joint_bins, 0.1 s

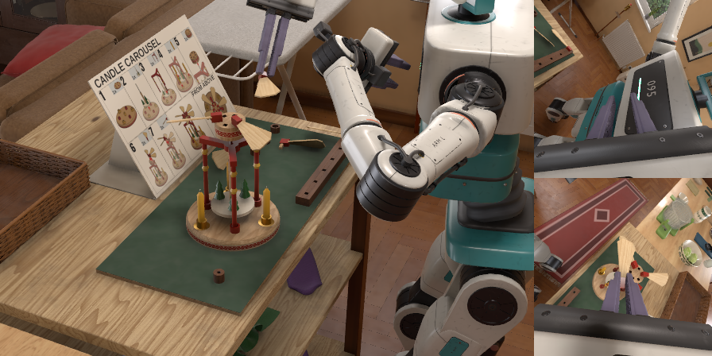R joints 136 23 -118 97 -32 46 120, 449 57 349, 10 60 -79, 91 27 32, 11. L joints 99 72 -76 138 -23 60 17, 192 56 365, -37 -81 -45, -47 -26 84, 32. Torso joints 364. Base. Camera 119 1633 1109, 17 -83 -53, -98 -20 0

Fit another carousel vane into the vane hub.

127 109 124 107 135 133 148 14 128 128 128 128 128 128 128 63 128 128 128 128
